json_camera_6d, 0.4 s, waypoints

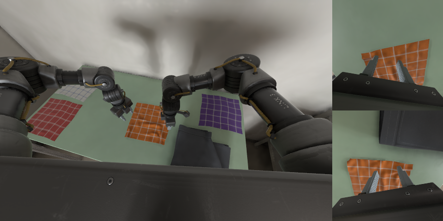R 14 76 686, -3 52 85, 11 85 -51, 52. L -237 30 715, 4 53 85, 57 -71 42, 52. Base. Head 3 58. Camera 1516, 0 -53 -85
{"right": {"position": [0.014, 0.076, 0.686], "rotation": [0.994, -0.077, 0.079, 0.107, 0.851, -0.515], "gripper": 0.052}, "left": {"position": [-0.237, 0.030, 0.715], "rotation": [-0.823, -0.465, 0.325, 0.566, -0.712, 0.415], "gripper": 0.052}, "base": [0.000, 0.000, 0.000], "head": [0.051, 1.012]}

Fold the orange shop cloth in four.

{"right": {"position": [0.010, 0.051, 0.702], "rotation": [0.986, 0.144, -0.089, -0.169, 0.836, -0.521], "gripper": 0.060}, "left": {"position": [-0.219, 0.011, 0.726], "rotation": [-0.969, -0.205, 0.139, 0.247, -0.824, 0.509], "gripper": 0.060}, "base": [0.000, 0.000, 0.000], "head": [0.048, 1.012]}
